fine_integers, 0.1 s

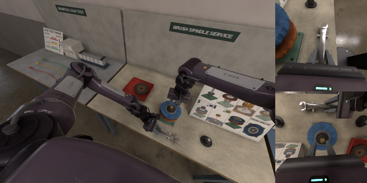R 541 -8 167, 2 0 -100, -10 99 0, 32. L 403 21 20, 1 -67 -74, -100 0 -1, 28. Base. Camera 126 37 711, 57 29 -77, 45 -89 0
54076,-837,16718,-1567,31175,-26,3188,40329,2054,1995,17937,-17997,6957,2755,0,0,0

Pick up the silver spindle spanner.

53692,-2962,17945,-2740,30517,-72,4988,40380,2002,2028,17931,-17984,6955,0,-9,5,0
